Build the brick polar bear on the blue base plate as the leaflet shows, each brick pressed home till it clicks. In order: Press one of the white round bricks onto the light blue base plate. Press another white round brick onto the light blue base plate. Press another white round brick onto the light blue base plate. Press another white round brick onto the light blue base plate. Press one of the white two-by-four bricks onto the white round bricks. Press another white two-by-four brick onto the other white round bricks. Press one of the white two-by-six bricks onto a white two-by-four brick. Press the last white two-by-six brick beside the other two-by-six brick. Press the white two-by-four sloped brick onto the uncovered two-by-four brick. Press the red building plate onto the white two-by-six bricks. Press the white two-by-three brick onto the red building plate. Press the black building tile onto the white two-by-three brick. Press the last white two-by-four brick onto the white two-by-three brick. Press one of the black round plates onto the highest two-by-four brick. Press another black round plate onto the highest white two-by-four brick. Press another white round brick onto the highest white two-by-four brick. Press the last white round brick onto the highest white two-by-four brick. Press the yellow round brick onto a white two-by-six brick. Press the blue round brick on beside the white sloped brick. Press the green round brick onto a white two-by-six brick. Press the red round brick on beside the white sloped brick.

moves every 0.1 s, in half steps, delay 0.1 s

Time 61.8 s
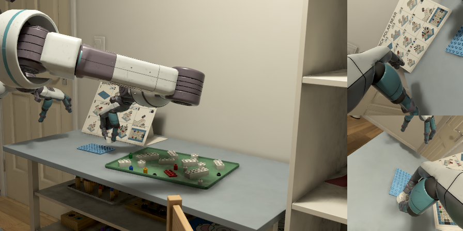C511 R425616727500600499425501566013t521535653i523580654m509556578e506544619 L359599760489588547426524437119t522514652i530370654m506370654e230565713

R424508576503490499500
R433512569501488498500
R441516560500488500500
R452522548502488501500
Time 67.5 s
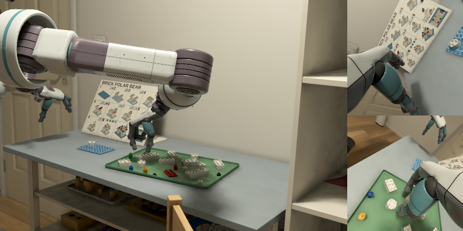C511 R468617683501600500414501551026t521526653i522590655m509554593e511526569 L359599760489588547426524437119t522514652i530370654m506370654e230565713

R509526493
R501516498500498500500
hold
hold
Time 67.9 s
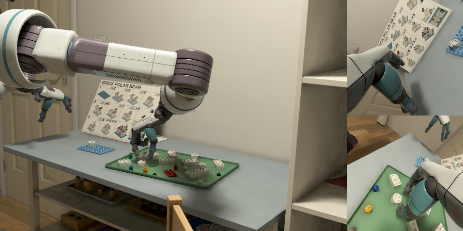C511 R469621682501600500413501550026t521526653i522590655m509554593e511527569 L359599760489588547426524437119t522514652i530370654m506370654e230565713

hold
R494500494
R491504488
R491514488
R495522492
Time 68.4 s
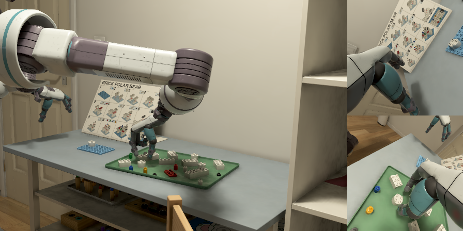C511 R468622680501600500414501550026t521526653i522590655m509554593e511526568 L359599760489588547426524437119t522514652i530370654m506370654e230565713

R499524497
R502520501
R499516502
R500514500
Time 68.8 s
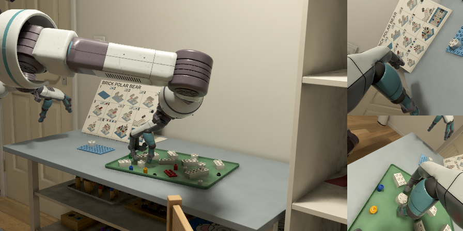C511 R467626680501600500414501550026t521526653i522590655m509554593e511528569 L359599760489588546426524437119t522514652i530370654m506370654e230565713

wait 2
R500500500
hold
Rt500501500i500498500
Rt500504500i501495500
hold
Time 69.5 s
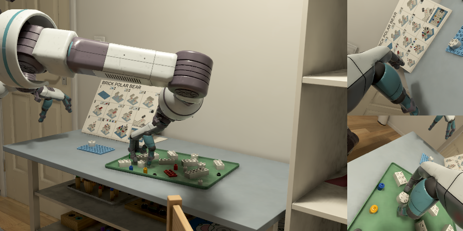C511 R467628680501600500414501550025t521526653i522589655m509554593e511528570 L359599760489588547426524437119t522514652i530370654m506370654e230565713

Rt500504500i501495500
Rt500503500i500495500
Rt500503500i500495500
Rt500503500i500495500
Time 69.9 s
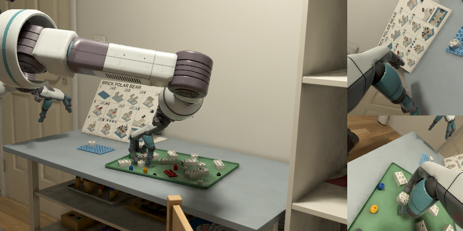C511 R467628680501600500413501550017t522531653i523583655m509554593e511528570 L359599760489588547426524437119t522514652i530370654m506370654e230565713

Rt500504500i501495500
Rt500504499i501494499m500500499
Rt501515496i502484495m500500497
Rt502526492i504475490m500499496
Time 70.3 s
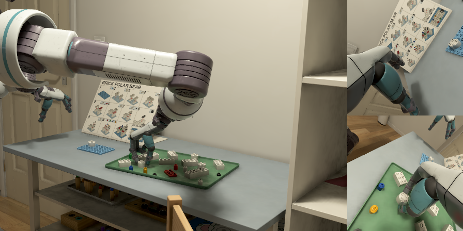C511 R467628680501600500413501550014t521533653i523580655m509554592e511528570 L359599760489588547426524437119t522514652i530370654m506370654e230565713

Rt503528491i505473490m500500496
Rt503529491i505473490m500500496
Rm500500496
Rm500500496
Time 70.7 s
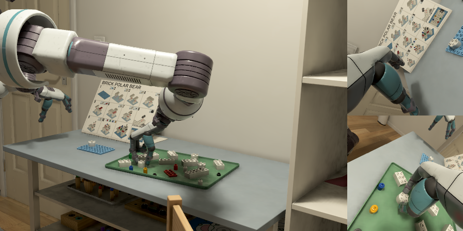C511 R467628680501600500414501550013t520533653i525579654m509554587e511528570 L359599760489588547426524437119t522514652i530370654m506370654e230565713

R500498500m500500496
R500494500
R495478504500502500500t505529491m500500496
R487462511
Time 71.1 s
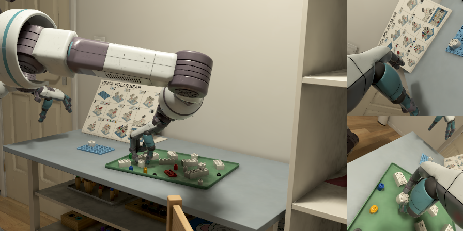C511 R467626680501600500414501551013t520533653i525578654m509554582e511528569 L359599760489588547426524437119t522514652i530370654m506370654e230565713

R466458529
R446462547t506529491m500501498e505510543
R433472560
R427480568
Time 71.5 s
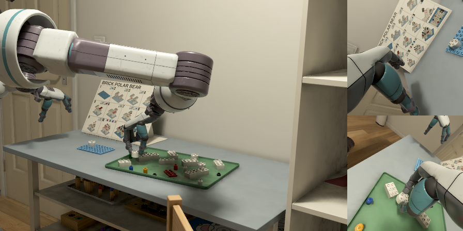C511 R457617689501600500414501551013t521533653i525579654m509555579e511530577 L359599760489588547426524437119t522514652i530370654m506370654e230564713

R422490568499502502500
R422492568
R424494569e493530585
R424496569e490524590
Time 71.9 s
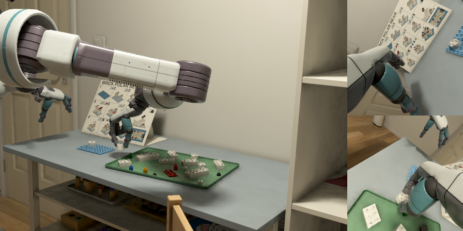C511 R440616704500600499414501552013t521533653i525579654m509555579e511537595 L359599760489588547426524437119t522514652i530370654m506370654e230565713

R422498568
R422500568
R421500569503502499500
R424504569e471524590
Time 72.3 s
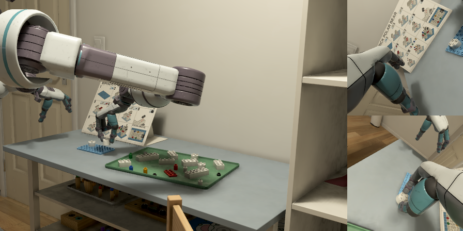C511 R423616719500600499415501552013t521533653i525579654m509555579e506544616 L359599760489588547426524437119t522514652i530370654m506370654e230565713

R424506569t506529491m500501500e467522590
R426508565e465522586
R433514558
R441516551
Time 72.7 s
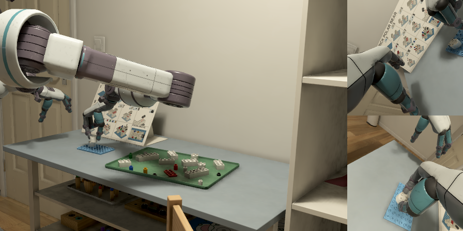C511 R406618733501600499415501552014t523533653i525579654m509556579e498549635 L359599760489588546426524437119t522514652i530370654m506370654e230565713

R456522539502502501500
R470530526
R487530513
R496526502
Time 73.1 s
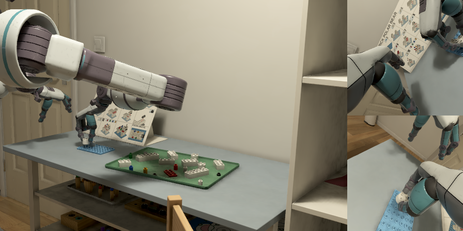C511 R399624740500600499415501553014t523533653i525579654m509556579e493554642 L359599760489588546426524437119t522514652i530370654m506370654e230565713

R501516498
R501506498
hold
hold
R500500507499504495500
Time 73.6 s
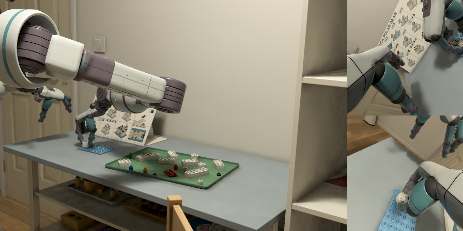C511 R399626740500600500415500553014t523533653i525579654m509556579e493555642 L359599760489588547426524437119t522514652i530370654m506370654e230565713

R502500513499506490500
R501500510
R501502503
R502504501
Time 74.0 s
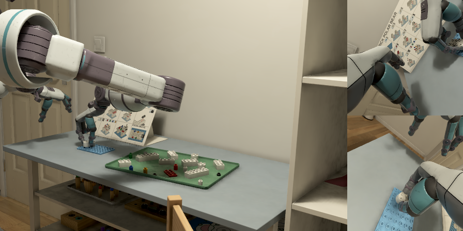C511 R400626742505600499417504555014t523533653i525579654m509556579e492554644 L359599760489588546426524437119t522514652i530370654m506370654e230565713

hold
R500504500i503474491
R500506500e501494503
Re501494503
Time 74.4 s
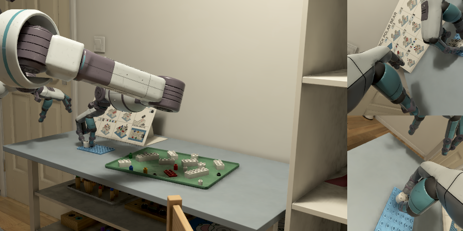C511 R400627742504600499417504555014t523534653i524579655m509556579e492554645 L359599760489588547426524437119t522514652i530370654m506370654e230565713

hold
hold
R502508501
R502514501
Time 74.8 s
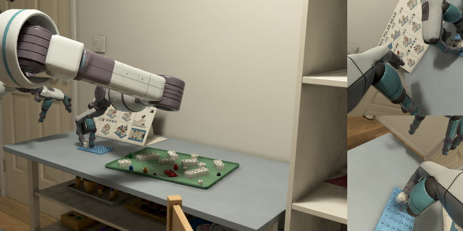C511 R400627742504600499417504555014t523534653i524579655m509556579e492554645 L359599760489588547426524437119t522514652i530370654m506370654e230565713

R501520498
R501520498
R502518501
R502522501
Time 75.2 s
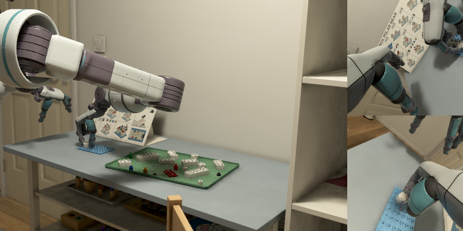C511 R400628742504600500417504555014t523533653i524578654m509556579e492554644 L359599760489588547426524437119t522514652i530370654m506370654e230565713

Rt501528491i504473490
hold
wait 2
R502502501t501515496i502486496
R503500502t501500500i500500501
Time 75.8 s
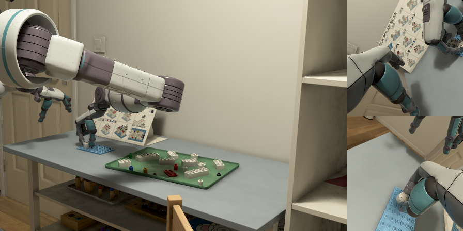C511 R400627741504600499417504555014t522533653i523578654m509556579e492554645 L359599760489588547426524437119t522514652i530370654m506370654e230565713

Rt500499500i500501500
R503502499
Rt500499500i500500499
R501498498
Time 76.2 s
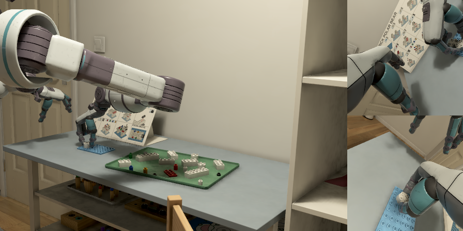C511 R400628742505600499417504555017t522531653i523581655m509556579e492554644 L359599760489588547426524437119t522514652i530370654m506370654e230565713

R503480499t500495500i499504500m500500501
R513458498t500493500i499510500m500499506
R536448491500498500500t500494500i499510500m500498509
R559450484t499498500i499506500m500498509
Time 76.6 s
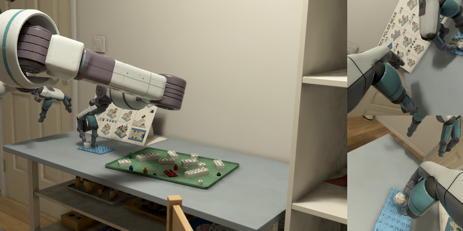C511 R404620741505600499416504555027t522525653i522589654m509555584e494551642 L359599760489588547426524437119t522514652i530370654m506370654e230565713

R582458479499498502500t500501500i500501500m500500507e535466449
R595468478m500500505e535468442
R601478476499498502500t500501500e533474438
R601484476499496502500e527480439
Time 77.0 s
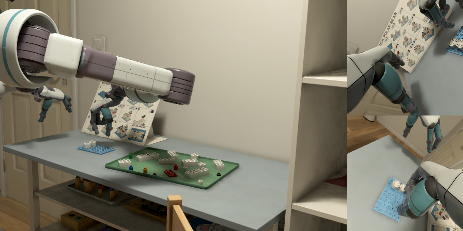C511 R423613736504600500416503554026t522526653i522590654m509554592e502544629 L359599760489588547426524437119t522514652i530370654m506370654e230565713

R601488476e523482442
R602492475e521482445
R602496475e518486448
R602496477500498500500e515486451
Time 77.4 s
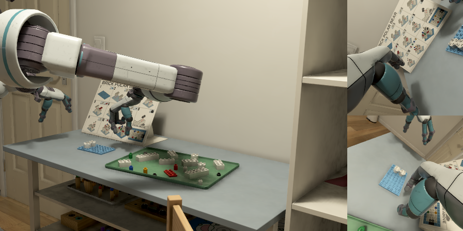C511 R446611730503600500415503553026t522526653i522590654m509554592e507541616 L359599760489588546426524437119t522514652i530370654m506370654e230565713

R603498476e512486456
R602502475e510490460
R601500476e507490465
R601502476499498502500e506492471
